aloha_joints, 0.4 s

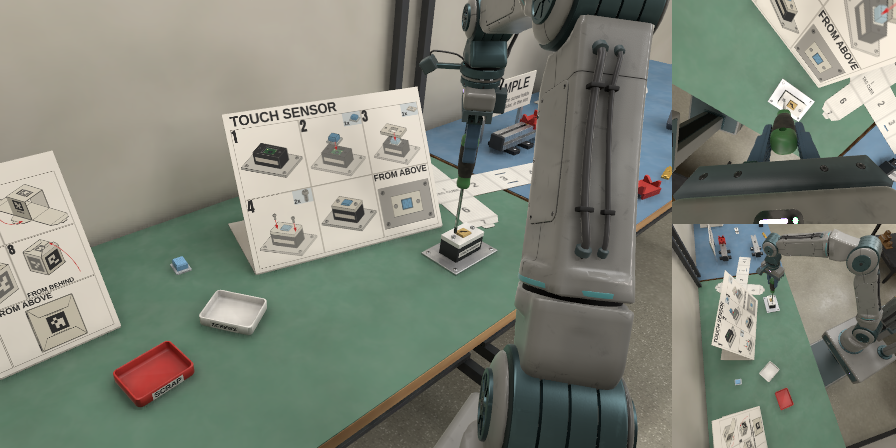R joints 65 28 12 83 -6 70 -78, 364 -460 234, -1 0 -100, 44 -90 -1, 31. Torso joints 459. Base. Camera 29 374 636, 50 -67 -54, -79 -61 2
[1.133, 0.497, 0.216, 1.446, -0.113, 1.217, -1.363, 0.28, 0.459, 0.000, 0.000, 0.000]

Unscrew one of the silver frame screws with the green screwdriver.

[1.007, 0.495, 0.024, 1.431, -0.007, 1.230, -0.551, 0.24, 0.459, 0.000, 0.000, 0.000]
